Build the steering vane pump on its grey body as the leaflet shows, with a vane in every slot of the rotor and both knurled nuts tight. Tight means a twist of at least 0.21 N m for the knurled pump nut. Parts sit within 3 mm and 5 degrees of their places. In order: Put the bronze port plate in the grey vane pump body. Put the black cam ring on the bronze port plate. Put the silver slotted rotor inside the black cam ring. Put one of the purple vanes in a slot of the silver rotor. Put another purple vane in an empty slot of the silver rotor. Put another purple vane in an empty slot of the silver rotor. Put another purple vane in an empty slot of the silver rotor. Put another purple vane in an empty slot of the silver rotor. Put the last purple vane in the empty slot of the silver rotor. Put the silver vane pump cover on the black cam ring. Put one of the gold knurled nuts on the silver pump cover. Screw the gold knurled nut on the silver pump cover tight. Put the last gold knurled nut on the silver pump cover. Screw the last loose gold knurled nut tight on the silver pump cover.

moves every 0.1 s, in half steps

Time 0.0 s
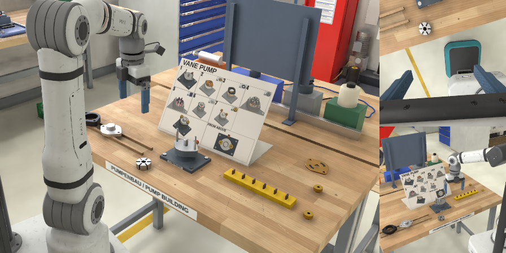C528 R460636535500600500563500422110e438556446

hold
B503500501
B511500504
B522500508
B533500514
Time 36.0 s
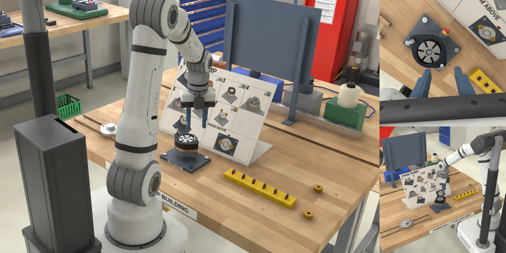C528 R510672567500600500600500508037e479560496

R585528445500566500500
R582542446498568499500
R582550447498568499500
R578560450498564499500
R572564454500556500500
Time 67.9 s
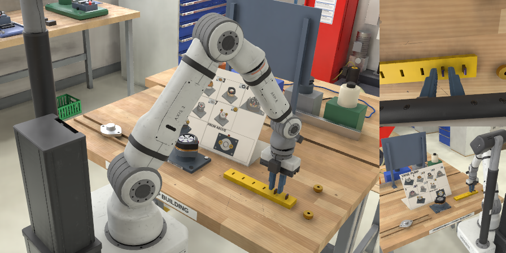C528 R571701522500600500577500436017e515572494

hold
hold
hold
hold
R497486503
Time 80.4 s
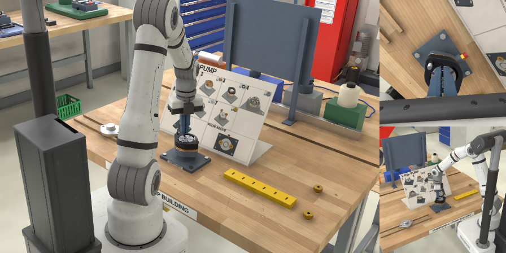C528 R498682578500600500594500534003e478564508

R502512501
R501510498
R501510498
R500510500501500498516
hold
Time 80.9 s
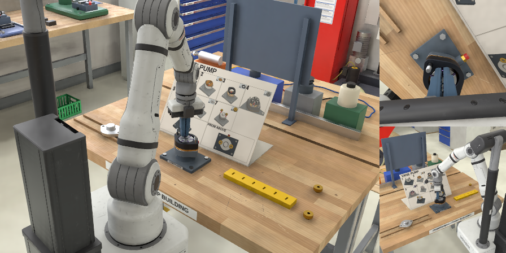C528 R498685578500600500594500534003e479565510

R502504501500500500500
hold
R500500500
hold
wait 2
R500478500
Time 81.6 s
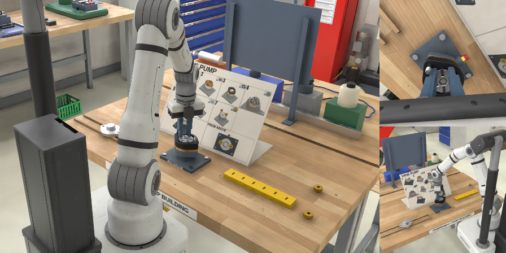C528 R498686578500600500594500534019e479565510

R497452501500500500533
R482428509500494500500
R463420518500488500500
R437432532500482500500
R420450540500478500500
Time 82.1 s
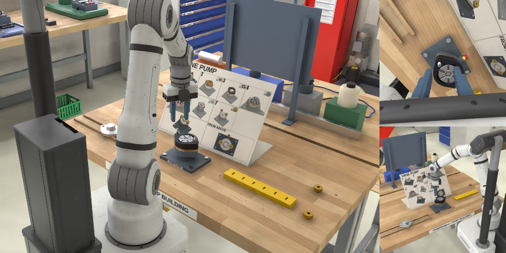C528 R491670582500600500591500541042e474562503

R408474546500476500500
R405488549499472502500
R405502549499470502500
R404510550500468500500
R404520550502468501500
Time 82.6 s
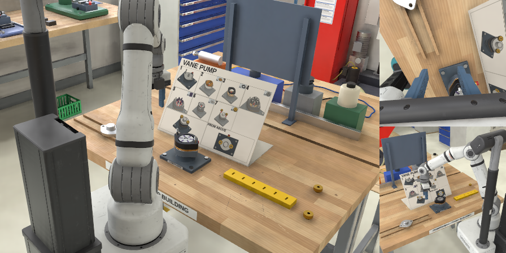C528 R470667592500600499580500560052e467565511

R405524549502468501500
R407530548499470502500
R407534548499470502500
R410540547502472501500
R414546544502474501500
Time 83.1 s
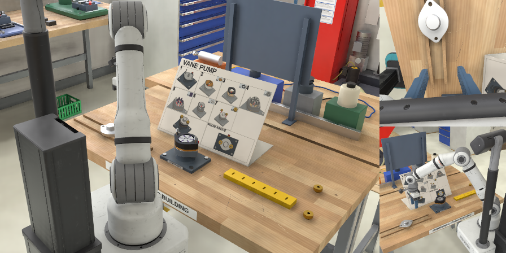C528 R444675606500600499559500580052e458573524

R419552542502478501500
R424558540500480500500
R442558530
R460554519501494503500
R482542509
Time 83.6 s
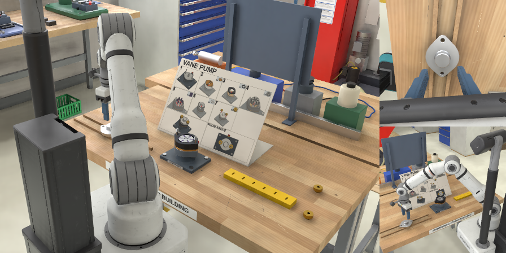C528 R427689614501600499548500588052e449583536

R494528504
R500514500
hold
hold
hold
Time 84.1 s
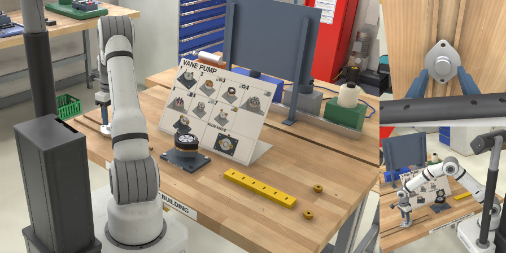C528 R426693614500600500548500588052e448585538

R500498500500502500500
R500500500500506500500
R499500502500510500500
R497502501500512500500
R497502501500512500500
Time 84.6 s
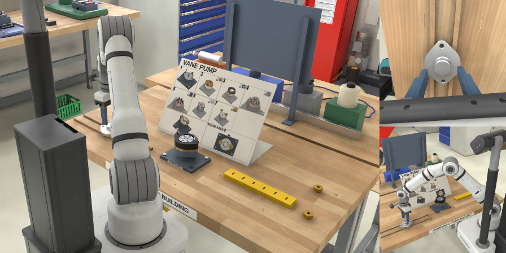C528 R426693615500600500553500585052e448585538

R499504502500508500500
R500504500500506500500
R500506500
R500508500
R500512500
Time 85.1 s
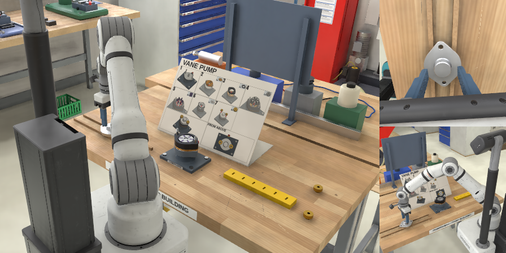C528 R426695615500600500557500583052e448586538

R500512500
R500512500
R500510500
R500512500
R500512500
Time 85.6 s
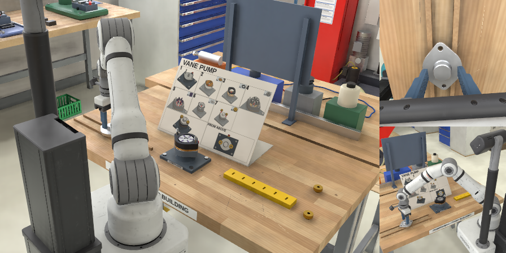C528 R426698615500600500556500583052e448587540

R500512500
R500510500
R500510500
R500510500
hold
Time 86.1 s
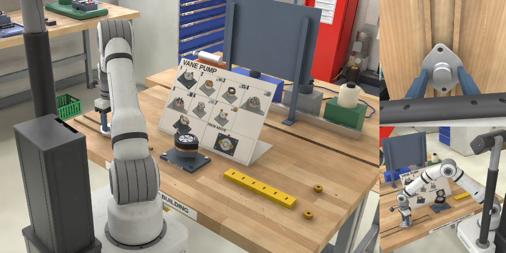C528 R426701615500600500556500583052e448588541

hold
hold
R500500500500500500460
R500500500500500500460
R500500500500500500460
R500500500500500500460
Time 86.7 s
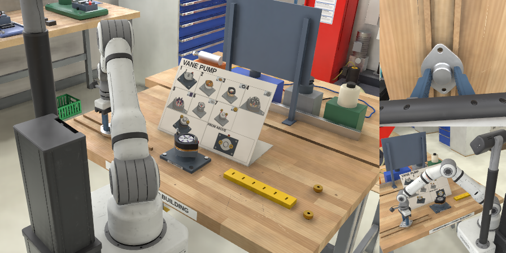C528 R426701615500600500556500583035e447588541

R500500500500500500460
hold
R503496499
R510480493
R521458488
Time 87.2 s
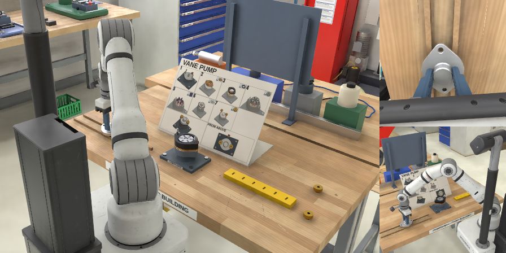C528 R427699614500600500556500583033e448588540

R542440475500502500500
R563436463
R581440454500502500500
R587444450501504498500
R590452449
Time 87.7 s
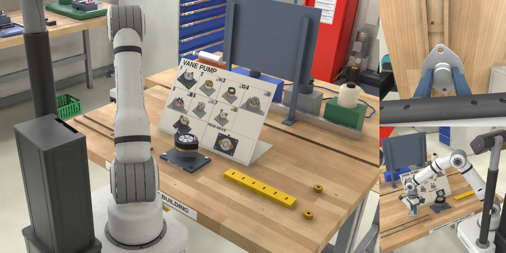C528 R445684604500600501559500581033e457575528

R591458447498504499500
R593462446498504499500
R593464446498506499500
R593466446
R593470446500504500500
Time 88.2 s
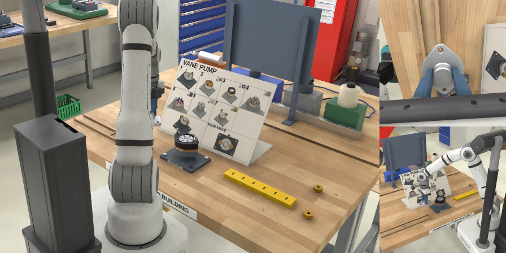C528 R468676591500600500561500579033e467566514

R595472447500504500500
R596476445
R598480446499504497500
R595484447
R584492453
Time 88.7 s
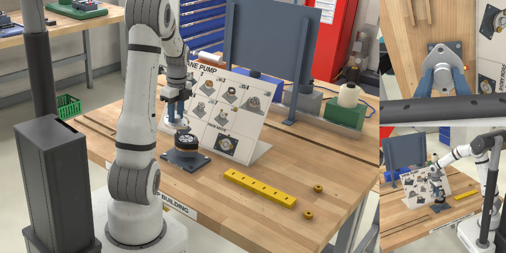C528 R492671578500600500564500577033e474561501

R569502461
R541514477
R518518491
R503514497
hold
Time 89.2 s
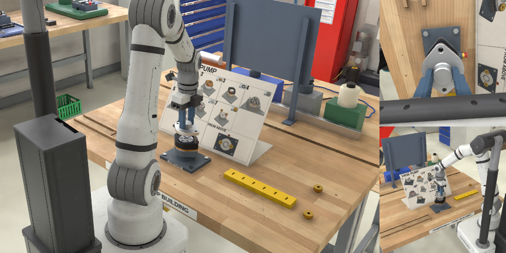C528 R499674574500600500563500577033e477561500

hold
hold
hold
R499500502
R497504501
R497508501
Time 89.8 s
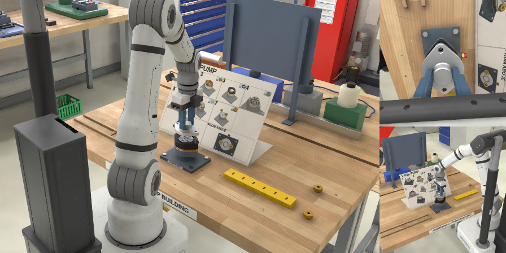C528 R499674574500600500563500577033e477561500

R498510499
R501510498
R500510500
R500510500
R500510500
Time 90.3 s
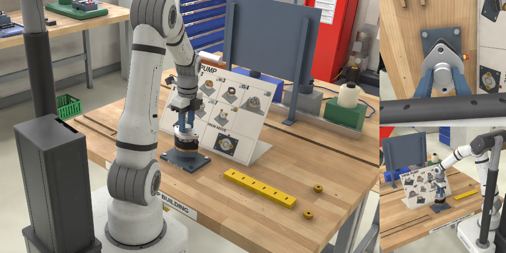C528 R499677574500600500564500577033e477562502

R500510500
R500510500
R500510500
R500510500
R500512500
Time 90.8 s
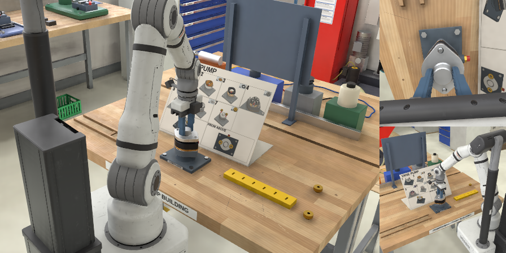C528 R499680574500600500564500577033e478563504

R500512500
R500510500500500500515
R500504500500500500513
hold
hold
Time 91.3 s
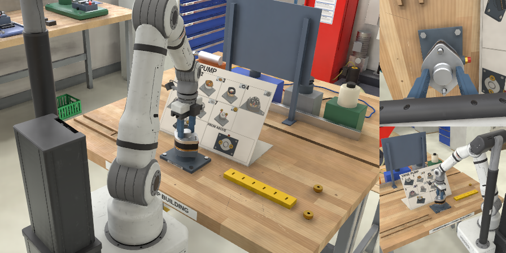C528 R499682574500600500564500577047e478563505

hold
hold
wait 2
R503474499
R508450497
R525426489
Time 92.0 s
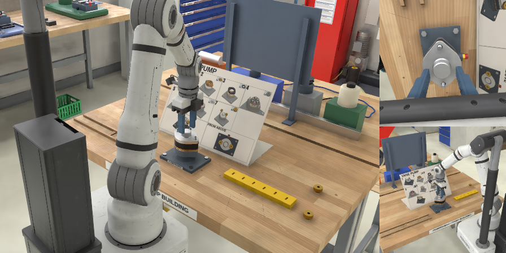C528 R500676573500600500564500577046e477562502

R544422481
R570430473
R587450465
R599472462500502500500
R602488461
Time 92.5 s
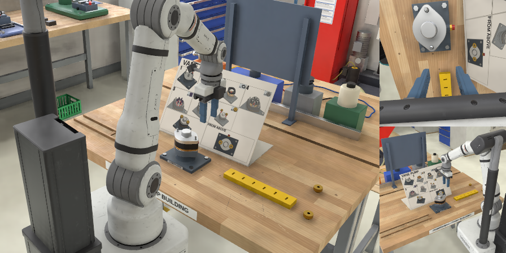C528 R520662566500600500564500577046e479560493

R604498460
R604506460
R604514460
R604518460
R604522460499502497500
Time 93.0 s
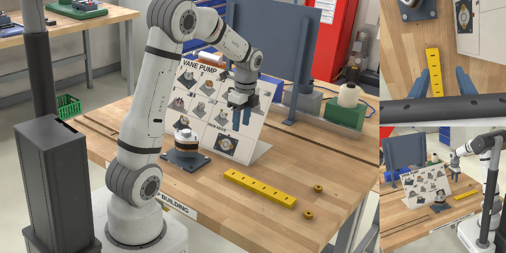C528 R543664557499600500564500577046e489562494

R602526461
R602530461
R599532462500502500500
R599536462
R599538462
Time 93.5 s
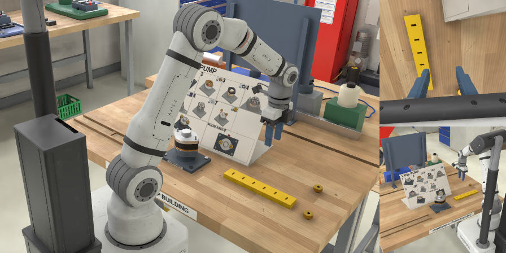C528 R569672547499600500566500576046e504567497

R597542461
R596544463499502497500
R594548464
R593552466
R588558466
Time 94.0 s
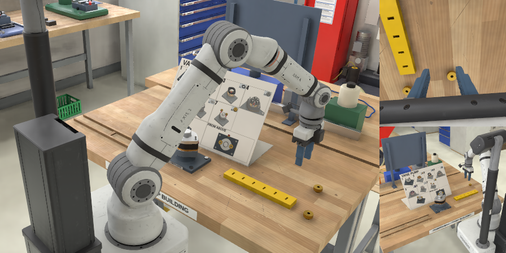C528 R593683538500600500566500575046e522577499

R582562470
R564560477
R545554483
R522542490
R508528497
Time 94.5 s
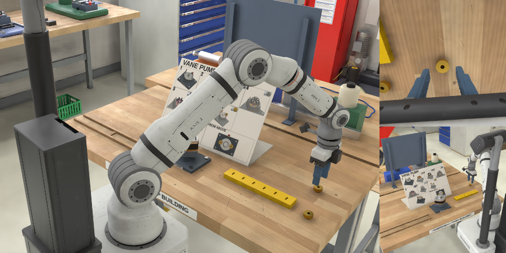C528 R608698532500600500566500575046e535589500

R500514500
hold
hold
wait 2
R500504500
R500508500
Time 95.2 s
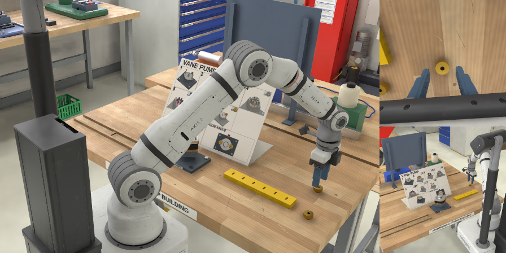C528 R607700532500600500566500575046e536589500

R500510500
R500510500
R500510500
R500510500
R500508500
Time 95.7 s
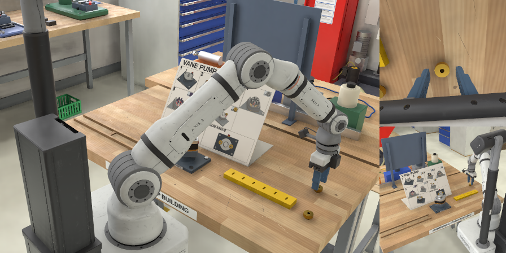C528 R608702532500600500566500575046e537591501

R498508499
R499510497
R501510498
R500510500
R500510500
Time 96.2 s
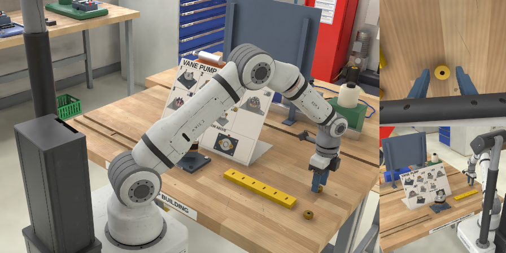C528 R608705532500600500566500575046e537592501

hold
hold
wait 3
R500500500500500500460
R500500500500500500460
R500500500500500500460
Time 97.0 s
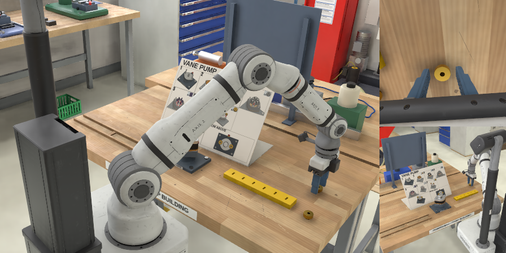C528 R608706532500600500566500575042e538592501

R500498500500500500460
R500498500500500500467
hold
hold
hold
R497486501
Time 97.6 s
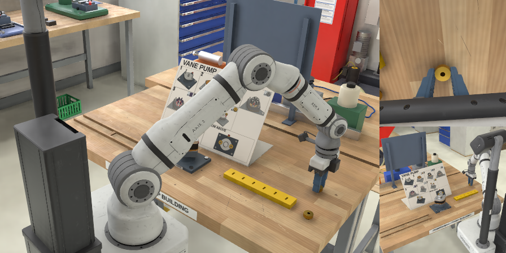C528 R608706532500600500566500575027e538592501

R493460501
R480432506500496500500
R458414514500488500500
R437414522500480500500
R421422527500476500500
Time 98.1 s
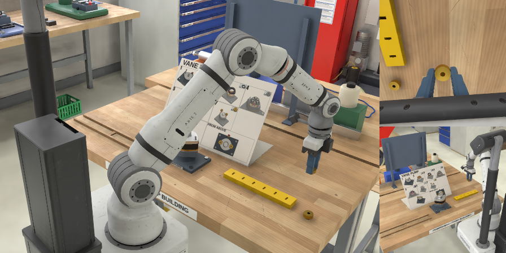C528 R598688535501600500559500581027e528582499

R411436531499474502500
R403446534499472502500
R397456536499468502500
R395462537500466500500
R393468536502466501500
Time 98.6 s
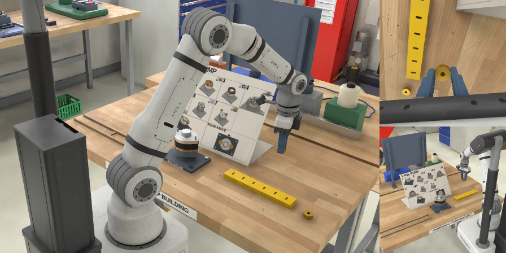C528 R573676544501600500536500593027e509570498

R392474538501464503500
R392478538499464502500
R392482538499464502500
R392484538500466500500
R390488537502468501500
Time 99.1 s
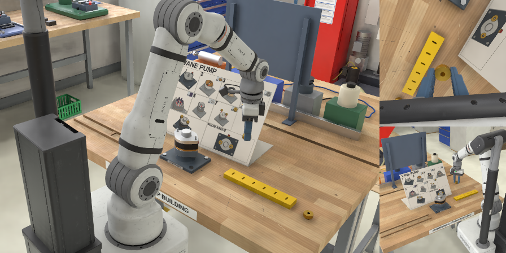C528 R546671553501600500506500600027e493563496

R389492539501468503500
R389496539499470502500
R391500540499474502500
R391504540502478501500
R399510537502484501500
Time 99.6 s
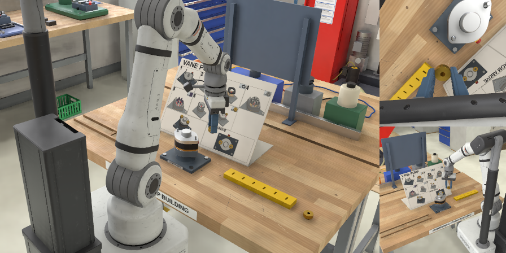C528 R519671563501600500483500598027e482560494

R412516532502490501500
R436520523499496502500
R465524513
R489520506
hold
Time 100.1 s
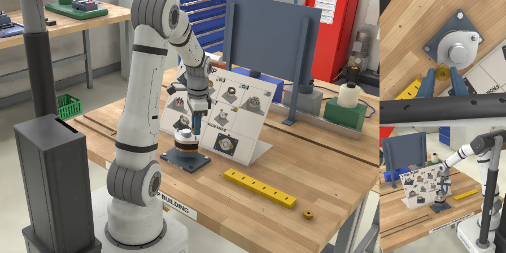C528 R507675567500600499480501598027e479561497

hold
hold
R500500500
R500504500
R498508499
R499510497
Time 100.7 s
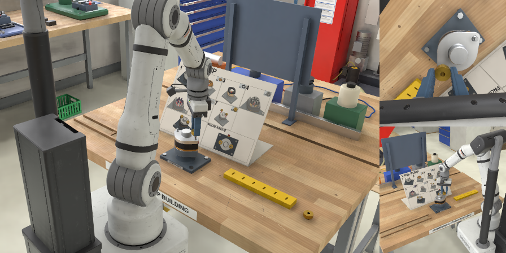C528 R507676567500600500480500598027e479561498

R501508498
R500508500
R500508500
R500510500
R500508500
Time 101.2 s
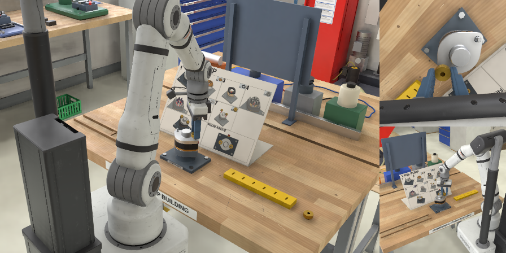C528 R507679567500600499480501598027e479561499

hold
R499502502
hold
hold
R500500500
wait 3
R499502502500550500500
R499502502502600501500
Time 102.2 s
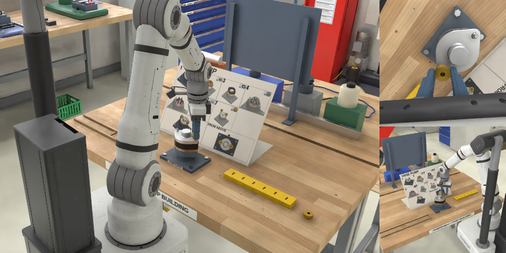C528 R507679567500600499501501600027e480561500

R499502502502626501500
R499502502500628500500
R499502502500630500500
R499502502502632501500
R499502502502632501500
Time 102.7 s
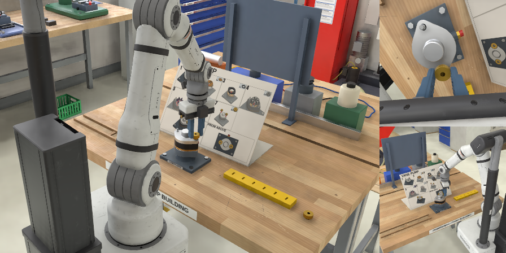C528 R507679567500600500590500544027e480561499

R499502502500614500515
R499502502500530500505
R499502502500438500500
R499502502500384500500
R500500500500372500500
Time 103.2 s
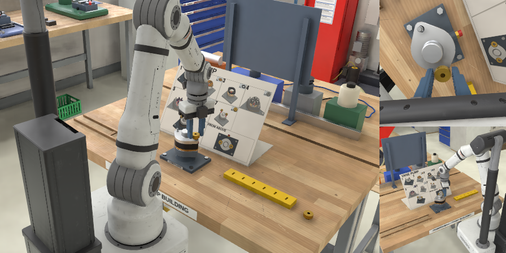C528 R507680567500600500581500559032e480562500

R500500500500370500500
R500500500500370500500
R500500500500370500500
R500500500500388500486
R500500500500470500500
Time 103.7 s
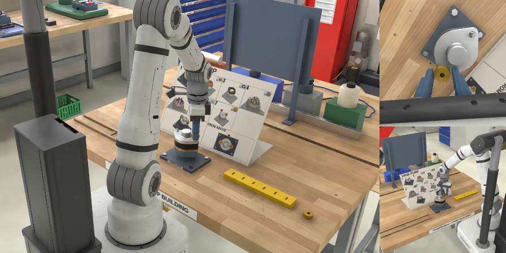C528 R507680567500600500490500600032e480562500

R500500500500562500500
R500500500500618500500
R499500502502630501500
R499500502502630501500
R499500502500630500500
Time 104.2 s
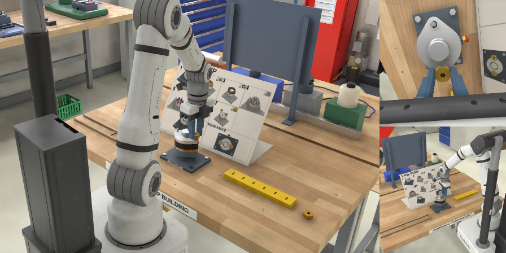C528 R507680567500600500578500562027e480562500

R499500502500630500500
R499500502500614500514
R499500502500530500506
R499500502500438500500
R500500500500382500500
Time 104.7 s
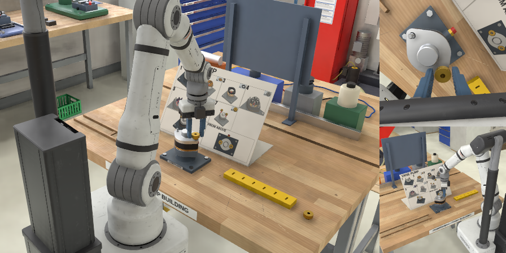C528 R507680567500600500592500540033e480562500

R500498500500370500500
R500498500500370500500
R500500500500370500500
R500500500500370500500
R500500500501388498486
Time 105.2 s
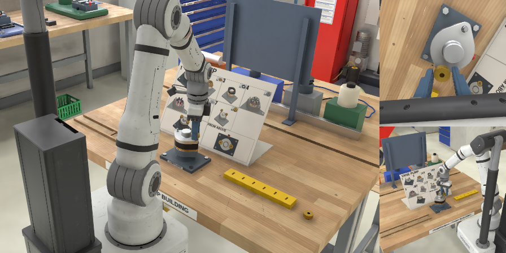C528 R507680567500600499504501600033e480562500

R500500500501470498500
R499500497500562500500
R499500502502618501500
R499500502502630501500
R499500502502632501500
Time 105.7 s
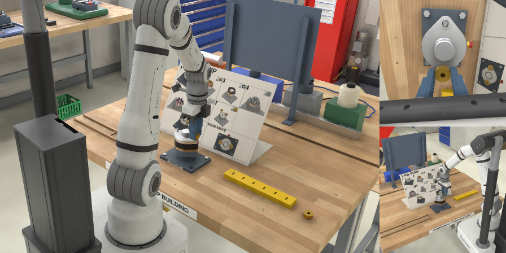C528 R507680567500600500562500578027e480561500

R499500502499630502500
R499500502499630502500
R499500502500614500514
R499500502500530500506
R499500502500438500500
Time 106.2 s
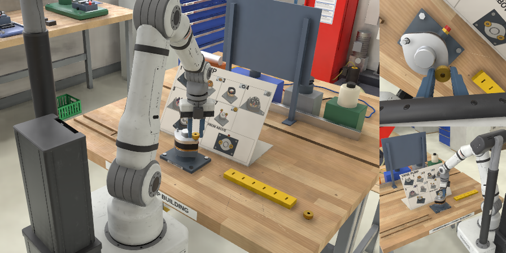C528 R507680567500600499598500520027e480562500

R500500500500382500500
R500500500502370501500
R500500500500368500500
R500500500500370500500
R499500502500370500500
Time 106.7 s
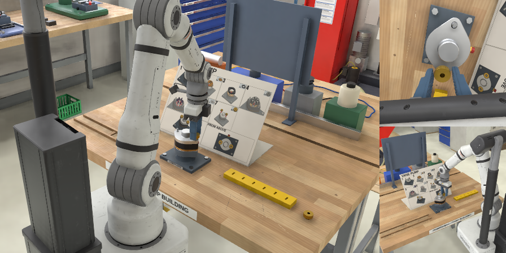C528 R507680567500600500536500593033e480562500

R500500500500388500486
R500500500500470500500
R501500503500562500500
R501500503500618500500
R501500503501630498500
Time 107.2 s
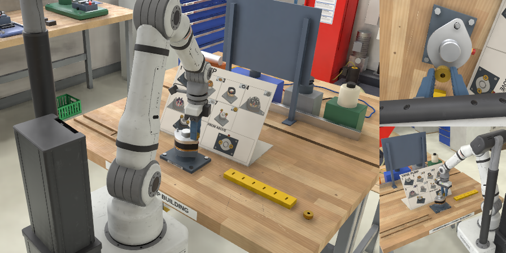C528 R507680567500600499542501591027e480562500

R501500503501632498500
R500500500500632500500
R500500500502632501500
R500500500502616501515
R500500500500530500506
